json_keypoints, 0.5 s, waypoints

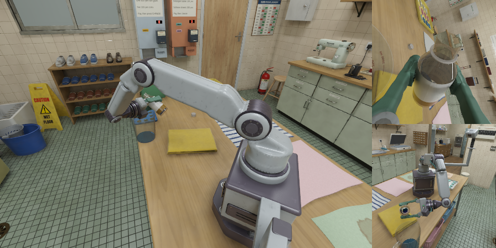R 483 -186 215, -12 -97 -19, -62 -7 78, 44. Camera 40 381 566, 37 -75 -55, -89 -45 0
{"arm": {"points": [497.6, -69.1, 237.6, 502.9, -183.6, 190.0, 463.3, -188.4, 239.7]}}

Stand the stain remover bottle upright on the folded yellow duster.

{"arm": {"points": [413.7, -102.3, 233.8, 425.3, -216.5, 189.8, 374.5, -216.1, 208.3]}}
